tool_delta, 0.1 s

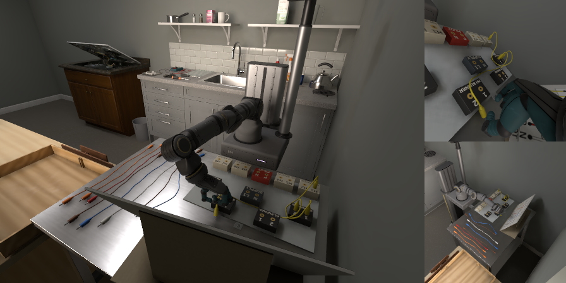R 19 470 458, 1 100 4, 96 0 -27, 14, tips 14 21 90, 14 58 91, 5 36 63. Base. Camera 621, 1 49 87, 100 -1 0

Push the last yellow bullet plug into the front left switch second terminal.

R499500503500499502501i500500500m500501500
